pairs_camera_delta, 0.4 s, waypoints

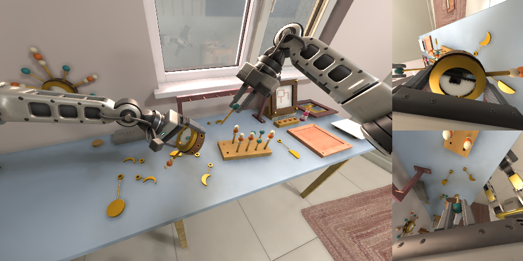R 131 -78 430, -52 73 44, 61 68 -41, 20. L -19 28 450, 73 36 58, -67 50 54, 104. Base. Camera 486, 0 -78 -63

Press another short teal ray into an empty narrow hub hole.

R: position x=-39 y=-3 z=-24 rotation rx=-0.6 ry=-1.4 rz=+1.7 grip=-20 | L: position x=+0 y=+0 z=-1 rotation rx=+0.1 ry=+0.0 rz=+0.0 grip=-10 | base forward=+0 left=+0 turn_left=+0.0
